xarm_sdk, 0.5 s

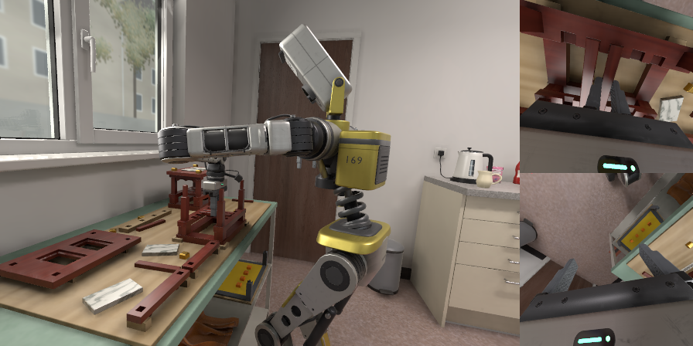R 300 -340 245, 0 0 -100, 20 98 0, 110. L 387 189 86, -1 -1 -100, -42 91 0, 17. Base. Camera -289 789 357, 62 -78 -13, -78 -62 5
right.set_servo_cartesian([299.8, -339.7, 244.6, -179.9, -0.1, 168.6])
right.set_gripper_position(850)
left.set_servo_cartesian([386.6, 188.9, 86.0, -179.9, -0.8, -155.4])
left.set_gripper_position(130)
base.move(0.0, 0.0, 0.0)

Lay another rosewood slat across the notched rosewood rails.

right.set_servo_cartesian([299.7, -339.8, 244.6, -179.9, -0.1, 168.5])
left.set_servo_cartesian([387.5, 188.6, 86.1, -179.9, -0.7, -155.3])
left.set_gripper_position(246)
base.move(0.0, -0.1, 0.0)
